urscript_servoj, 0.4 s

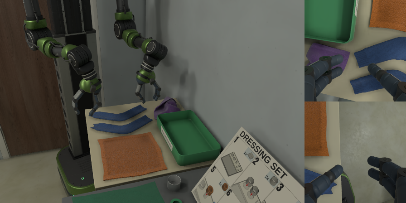R joints -15 -4 101 12 -78 108, 478 -152 975, 18 -39 -90, -18 -91 36, 41, tips 0 -29 146, 12 29 147, -12 29 147. L joints -3 3 92 32 -94 80, 498 161 960, 14 11 -98, -22 -97 -14, 42, tips 0 30 146, 12 -29 147, -12 -29 147. Torso joints 832. Base. Camera 1399 -403 1564, -73 47 -50, 53 85 2
servoj([-0.2621, -0.0718, 1.7677, 0.2168, -1.3641, 1.8897]) # right
rq_move(172) # right
set_thumb([0.000, -0.029, 0.146]) # right
set_index([0.012, 0.029, 0.147]) # right
set_middle([-0.012, 0.029, 0.147]) # right
servoj([-0.0437, 0.0512, 1.5973, 0.5660, -1.6461, 1.3927]) # left
rq_move(170) # left
set_thumb([0.000, 0.030, 0.146]) # left
set_index([0.012, -0.029, 0.147]) # left
set_middle([-0.012, -0.029, 0.147]) # left
set_torso([0.832])
set_base([0.000, 0.000, 0.0000])

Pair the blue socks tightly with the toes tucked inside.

servoj([-0.3344, -0.2021, 1.8858, 0.3400, -1.0900, 2.5388]) # right
rq_move(199) # right
set_thumb([0.000, -0.026, 0.146]) # right
set_index([0.012, 0.025, 0.147]) # right
set_middle([-0.012, 0.025, 0.147]) # right
servoj([0.0406, -0.0258, 1.7078, 0.6722, -1.5396, 1.7669]) # left
rq_move(204) # left
set_thumb([0.000, 0.019, 0.145]) # left
set_index([0.012, -0.020, 0.146]) # left
set_middle([-0.012, -0.020, 0.146]) # left
set_base([0.000, 0.000, 0.0003])
